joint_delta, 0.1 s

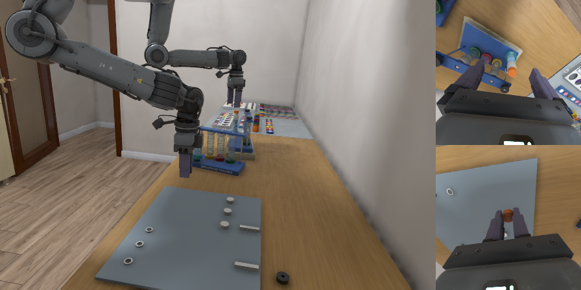R joints -23 19 -15 102 -36 -72 53, 241 -209 108, 1 0 -100, -5 100 0, 22. L joints -14 -6 25 112 3 -97 -4, 310 386 222, 0 0 -100, -42 91 0, 94. Torso joints 710. Base. Camera 425 -903 428, -13 94 -31, 99 16 6

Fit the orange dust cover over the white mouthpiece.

R523500413520533460498478 B500500500
